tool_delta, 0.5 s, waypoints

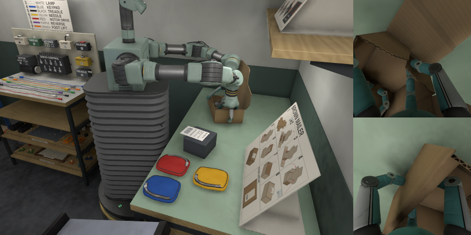R 289 626 1094, 0 100 3, 0 -3 100, 27, tips 0 -23 132, 17 11 131, -18 11 131. L 303 597 1278, -7 100 -1, 28 3 96, 69, tips 0 5 145, 100 -54 126, -4 -8 146. Base. Camera 645, 0 49 87, 100 -1 0

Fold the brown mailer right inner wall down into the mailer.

R498500500500500500473t500524487i477486485m523485485 L499500505499499500498t500486491i496500503m508511494 B500500500
